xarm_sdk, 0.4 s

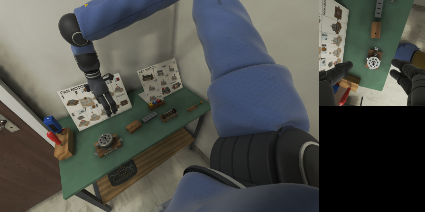R 670 -129 305, 3 1 -100, -99 -12 -3, 96, tips 0 -60 176, 15 58 178, -15 58 178. Base. Camera 121 -56 757, 57 -45 -69, -62 -79 0
arm.set_servo_cartesian([669.9, -129.5, 304.8, -178.1, 0.3, -82.8])
arm.set_gripper_position(535)
arm.move_thumb(0.0, -60.0, 176.5)
arm.move_index(15.2, 58.4, 177.8)
arm.move_middle(-15.2, 58.4, 178.0)
base.move(0.0, 0.0, 0.0)

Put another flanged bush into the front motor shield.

arm.set_servo_cartesian([670.1, -130.4, 304.8, -178.0, 0.4, -82.8])
arm.set_gripper_position(539)
arm.move_thumb(0.0, -60.1, 176.9)
arm.move_index(15.2, 58.8, 177.8)
arm.move_middle(-15.2, 59.1, 177.9)
base.move(28.0, 50.7, -8.3)
